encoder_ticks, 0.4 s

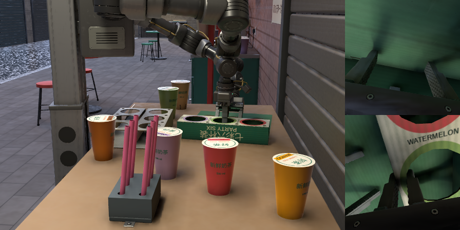R joints 86 1 -121 89 -57 -4 18, 474 -30 57, 1 3 -100, -34 -94 -4, 15. L joints 62 20 -90 68 -53 16 24, 500 44 18, -21 -61 -76, 94 -34 0, 80. Torso joints 779. Base. Camera 144 -1583 469, 8 97 -24, 100 -8 0
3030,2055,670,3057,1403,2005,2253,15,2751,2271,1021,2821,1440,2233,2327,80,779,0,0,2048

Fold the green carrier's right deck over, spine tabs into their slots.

3029,2054,670,3055,1402,2006,2251,55,2746,2268,1017,2817,1445,2225,2323,80,778,0,0,2048
